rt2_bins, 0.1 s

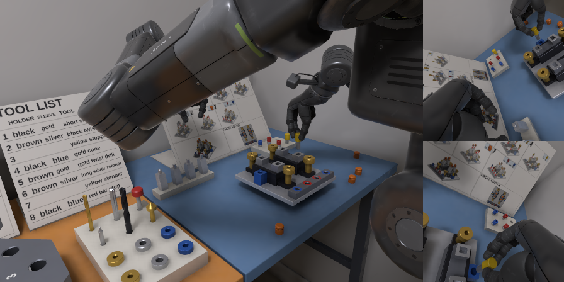R 410 -112 132, 1 -1 -100, 99 -13 1, 8, tips 15 35 124, 24 58 125, 6 58 125, -10 42 56, -22 42 51. L 535 144 202, 0 0 -100, -26 96 0, 21, tips 15 -22 124, 15 -72 125, 6 -43 74, -10 -40 66, -21 -39 59. Base. Camera -187 456 425, 84 -42 -36, -46 -88 -4

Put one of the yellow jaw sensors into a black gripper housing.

0 127 128 126 128 128 128 255 128 128 128 128 128 128 128 128 128 128 128 128 128 128 128 128 128 128 128 128 128 200 128 128 128 128 128 128 128 128 128 128 128 128 128 128 128 128 128 128
